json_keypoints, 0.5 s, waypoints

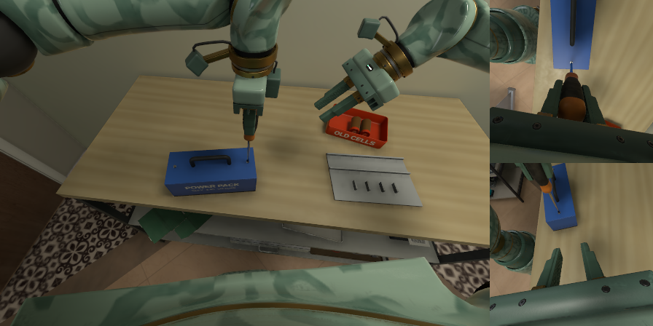R 454 -211 228, 0 66 -76, 100 0 0, 30. L 421 -43 236, 1 0 -100, 98 -21 1, 29. Base. Camera 142 -6 522, 54 -5 -84, -9 -100 0
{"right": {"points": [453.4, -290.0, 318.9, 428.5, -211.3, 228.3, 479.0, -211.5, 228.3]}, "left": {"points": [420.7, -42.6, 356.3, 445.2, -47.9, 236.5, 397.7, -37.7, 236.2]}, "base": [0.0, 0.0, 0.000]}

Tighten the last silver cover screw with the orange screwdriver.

{"right": {"points": [454.2, -290.1, 318.7, 429.3, -211.4, 228.0, 479.8, -211.5, 228.0]}, "left": {"points": [417.9, -40.1, 350.8, 420.7, -50.2, 230.8, 416.3, -30.6, 230.7]}}
